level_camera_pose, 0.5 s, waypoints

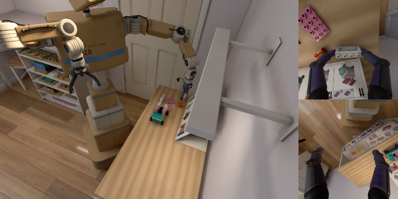R -314 579 670, 0 100 0, 89 0 46, 126, tips 0 -74 146, 0 74 147. L 310 850 924, 0 100 0, 55 0 84, 62, tips 0 40 146, 0 -39 147. Base. Camera 1660, 3 70 72, 100 -5 0
R421645418500600500589500546126t500500500i500500500 L578713481500600500555500584062t500500500i500500500 B500500500

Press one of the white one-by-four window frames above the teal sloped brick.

L577711481500600500555500584042t500473493i500539488
